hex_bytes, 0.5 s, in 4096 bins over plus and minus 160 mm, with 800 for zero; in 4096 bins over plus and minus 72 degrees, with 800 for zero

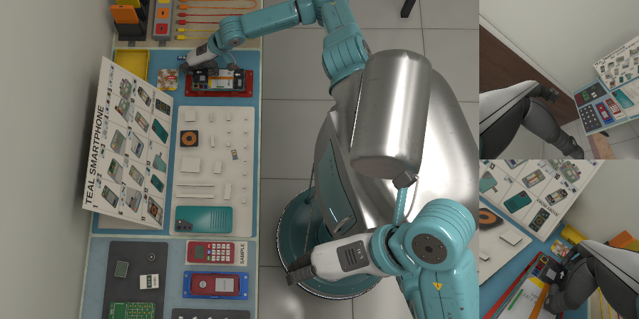R -174 1444 762, -2 99 -13, -100 -1 5, 27, tips 16 18 107, 16 76 108, 6 45 65. L 111 813 99, 0 100 0, 97 0 24, 96, tips 15 12 123, 21 -106 124, 4 -106 125. Base. Camera 2296, -3 95 32, 100 4 0

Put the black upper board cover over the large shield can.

800800800800800800AF97FE7B580F7F7851811800800800800800800800800800000800800800800800800800800800800800800
